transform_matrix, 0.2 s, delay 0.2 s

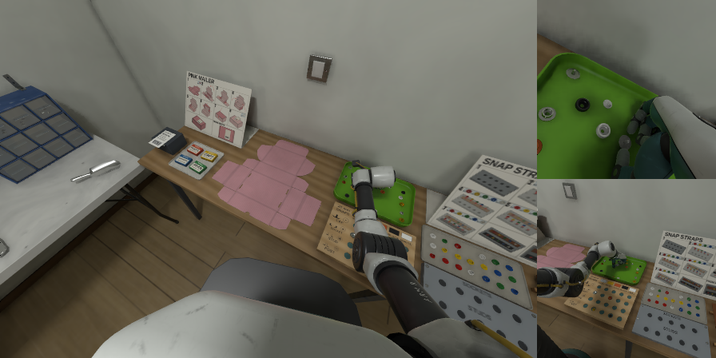R 618 -344 800, 0 1 -100, 83 -56 0, 12, tips 18 28 106, 17 67 108, 6 43 74, -10 40 66, -21 39 59. Base. Camera 70 12 1498, 58 12 -80, 20 -98 0
matrix: 0.557 0.831 0.000 0.618 0.831 -0.557 0.007 -0.344 0.006 -0.004 -1.000 0.800; gripper: 0.012; thumb: 0.018 0.028 0.106; index: 0.017 0.067 0.108; middle: 0.006 0.043 0.074; ring: -0.010 0.040 0.066; little: -0.021 0.039 0.059
base: 0.000 0.000 0.000

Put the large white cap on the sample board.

matrix: 0.557 0.831 -0.001 0.618 0.831 -0.557 0.007 -0.344 0.005 -0.004 -1.000 0.800; gripper: 0.004; thumb: 0.018 0.033 0.106; index: 0.018 0.058 0.108; middle: 0.006 0.044 0.074
